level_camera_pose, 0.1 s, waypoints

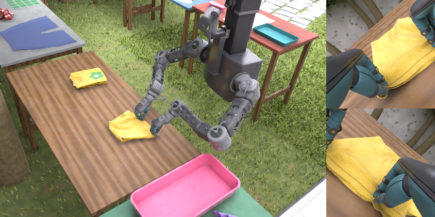R -53 1317 1492, -7 100 -6, -76 -9 -65, 0, tips 13 41 124, 21 45 124, 3 49 126, -13 47 121. L 36 1304 1360, -13 99 -5, 93 14 35, 0, tips 16 -40 125, 21 -52 126, 9 -53 126, -12 -47 122. Base. Camera 1335, 4 63 77, 100 -6 0
R487829623493600494424491435000t500500500i500500500m500500500r500500500 L509826590487599495593514535000t500500500i500500500m500500500r500500500 B500500500

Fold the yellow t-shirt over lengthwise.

R487828624494600495424492435000t509542474i496477487m503485492 Lt506455472i497528485m496514492r500499500
